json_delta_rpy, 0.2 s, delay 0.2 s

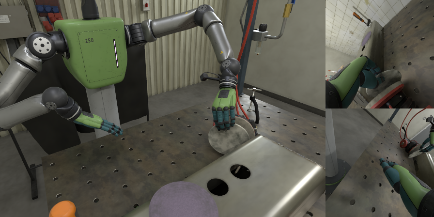R 346 -173 77, -2 -8 -100, 17 98 -9, 29, tips 56 104 74, 26 142 99, 4 153 102, -18 145 97, -40 123 85. L 644 208 133, 23 0 -97, -34 93 -9, 0, tips 16 -40 124, 20 -56 126, 4 -54 125, -12 -51 122, -27 -52 108. Camera 1013 -330 544, -71 52 -47, 60 80 -2

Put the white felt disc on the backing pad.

{"left": {"position": {"x": 0.1, "y": 0.1, "z": -3.7}}}
